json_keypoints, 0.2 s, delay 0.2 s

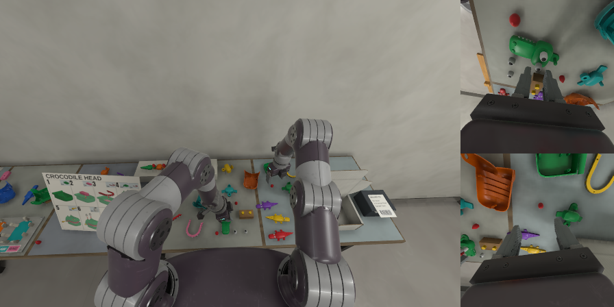R 514 -251 115, 0 0 -100, 31 -95 0, 67. L 350 -10 61, 5 -31 -95, 99 14 1, 27. Base. Head -2 49. Camera 22 -4 894, 65 -2 -76, -4 -100 0
{"right": {"points": [513.2, -251.1, 235.0, 500.3, -210.0, 114.8, 527.1, -292.8, 115.1]}, "left": {"points": [344.2, 27.7, 174.6, 373.7, -6.3, 60.9, 327.2, -12.8, 60.5]}, "base": [0.0, 0.0, 0.000], "head": [-0.038, 0.859]}

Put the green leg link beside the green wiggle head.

{"right": {"points": [521.1, -327.6, 203.4, 519.7, -284.8, 83.2, 523.5, -371.7, 83.7]}, "left": {"points": [324.8, 81.5, 222.3, 361.6, 54.2, 108.9, 318.1, 36.8, 108.7]}, "base": [0.0, -0.1, 0.000]}
